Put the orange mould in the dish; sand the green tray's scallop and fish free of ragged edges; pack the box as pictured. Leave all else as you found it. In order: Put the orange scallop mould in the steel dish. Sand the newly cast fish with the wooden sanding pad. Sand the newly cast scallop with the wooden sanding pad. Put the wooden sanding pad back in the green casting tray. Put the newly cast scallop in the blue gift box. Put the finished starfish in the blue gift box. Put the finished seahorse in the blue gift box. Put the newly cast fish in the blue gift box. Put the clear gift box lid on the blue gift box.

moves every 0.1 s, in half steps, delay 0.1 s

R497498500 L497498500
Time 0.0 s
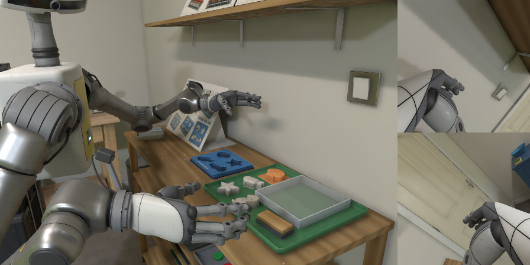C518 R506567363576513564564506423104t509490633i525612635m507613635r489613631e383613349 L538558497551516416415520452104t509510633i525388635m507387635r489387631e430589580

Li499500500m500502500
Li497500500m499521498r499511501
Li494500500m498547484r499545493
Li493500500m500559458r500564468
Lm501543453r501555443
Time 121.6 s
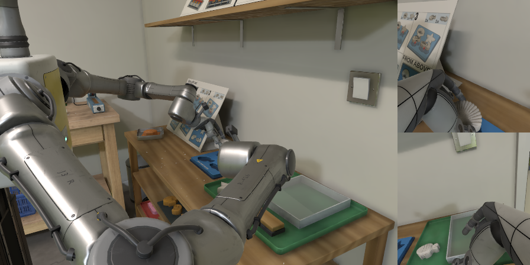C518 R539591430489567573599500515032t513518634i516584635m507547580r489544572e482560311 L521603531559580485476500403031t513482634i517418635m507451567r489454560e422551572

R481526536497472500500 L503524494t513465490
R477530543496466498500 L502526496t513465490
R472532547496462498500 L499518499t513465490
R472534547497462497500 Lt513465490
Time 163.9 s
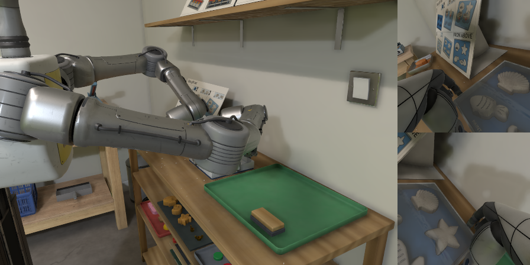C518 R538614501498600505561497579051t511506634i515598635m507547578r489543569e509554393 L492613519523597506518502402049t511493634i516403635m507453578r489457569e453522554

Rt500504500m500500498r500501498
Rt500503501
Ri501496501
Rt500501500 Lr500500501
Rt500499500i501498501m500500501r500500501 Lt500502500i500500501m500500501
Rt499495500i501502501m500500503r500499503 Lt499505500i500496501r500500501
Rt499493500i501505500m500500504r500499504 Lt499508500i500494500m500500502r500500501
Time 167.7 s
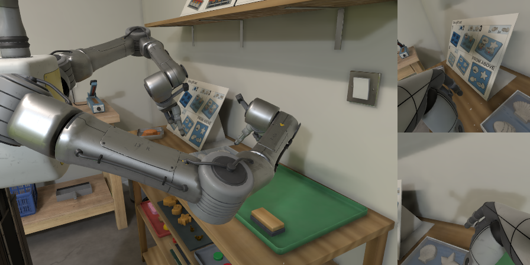C518 R541584491459569559582500557061t510499634i516603636m507547580r489543571e506565368 L481583523533594506518500402060t510501634i516397635m507453580r489457571e438501563

hold
hold
hold
hold
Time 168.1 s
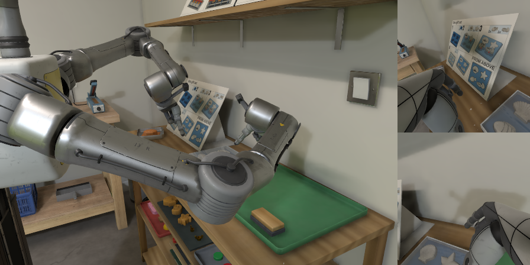C518 R541584491459569559582500557061t510499634i516603636m507547580r489543571e506565368 L481583523533594506518500402060t510501634i516397635m507453580r489457571e438501563

hold
hold
hold
hold
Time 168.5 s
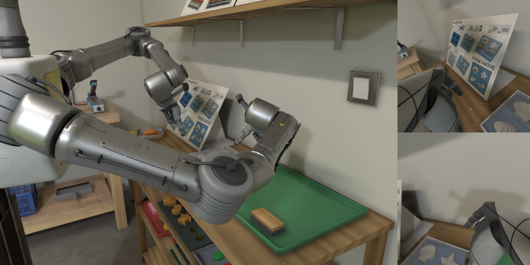C518 R541584491459569559582500557061t510499634i516603636m507547580r489543571e506565368 L481583523533594506518500402060t510501634i516397635m507453580r489457571e438501563

done
